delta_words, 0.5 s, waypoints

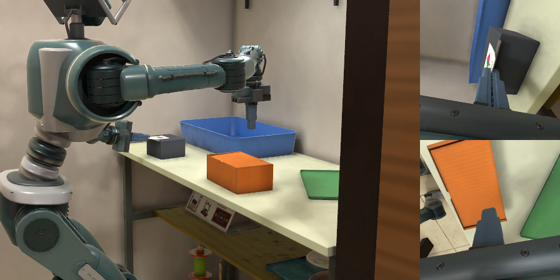R 126 302 1866, 3 100 2, 91 -3 42, 0. L -234 412 2249, 82 16 55, -13 99 -9, 0. Base. Camera 1231, 0 18 98, 100 0 0

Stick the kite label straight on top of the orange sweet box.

R right 0 L left 3 up 52 near 28 tipaway 0 open 1 B500500500
